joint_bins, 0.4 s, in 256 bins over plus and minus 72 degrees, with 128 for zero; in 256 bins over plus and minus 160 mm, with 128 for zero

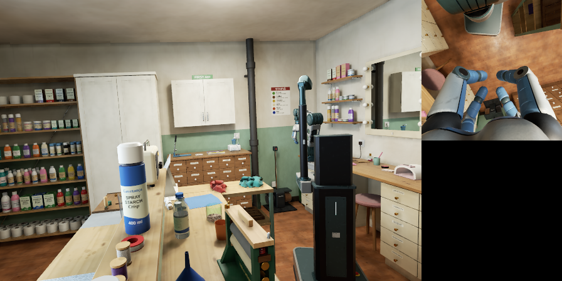R joints -25 8 -25 110 1 95 -33, 407 128 287, 0 0 -100, 66 75 0, 34, tips 0 -26 157, 27 0 158, 0 27 157, -26 0 158. Torso joints 587. Base. Camera -1842 436 564, 97 21 -10, 21 -98 -6

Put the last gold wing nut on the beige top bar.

128 128 128 128 128 128 128 54 128 128 128 128 128 128 128 128 128 128 128 128 128 226 137 148
